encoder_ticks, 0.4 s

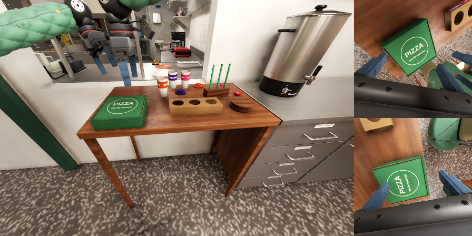R joints 140 7 -111 99 -38 76 -24, 575 192 196, -7 -1 -100, -99 -15 7, 110. L joints 117 60 -94 98 -49 101 -165, 693 338 199, -22 -36 -91, -48 -77 42, 110. Torso joints 460. Base. Head 2 36. Camera 148 9 334, 80 3 -59, 4 -100 0
3639,2133,782,3178,1617,2911,1773,110,3376,2726,977,3168,1490,3199,171,110,460,0,0,2048,2075,2457

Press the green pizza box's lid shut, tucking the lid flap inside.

3639,2132,782,3179,1617,2911,1773,110,3376,2726,977,3169,1490,3199,171,110,460,0,0,2048,2075,2457
